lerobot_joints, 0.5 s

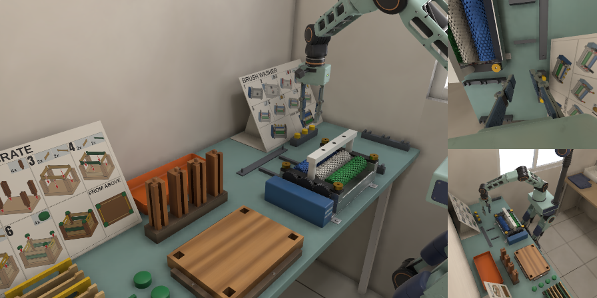R joints -20 45 -43 90 33 59 49, 567 -79 164, -1 -1 -100, 98 17 -1, 40. Torso joints 386. Base. Camera -48 1045 654, 60 -66 -45, -74 -68 0
{"j1.pos": -20.4, "j2.pos": 44.6, "j3.pos": -42.7, "j4.pos": 89.7, "j5.pos": 33.0, "j6.pos": 59.5, "j7.pos": 48.6, "grip.pos": 29, "t1.pos": 386.0, "forward.pos": 0.0, "left.pos": 0.0, "turn_left.pos": 0.0}

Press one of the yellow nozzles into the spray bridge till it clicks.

{"j1.pos": -6.9, "j2.pos": 60.5, "j3.pos": -37.4, "j4.pos": 67.9, "j5.pos": 36.1, "j6.pos": 63.1, "j7.pos": 43.4, "grip.pos": 29, "t1.pos": 385.6, "forward.pos": 0.0, "left.pos": 0.0, "turn_left.pos": 0.0}
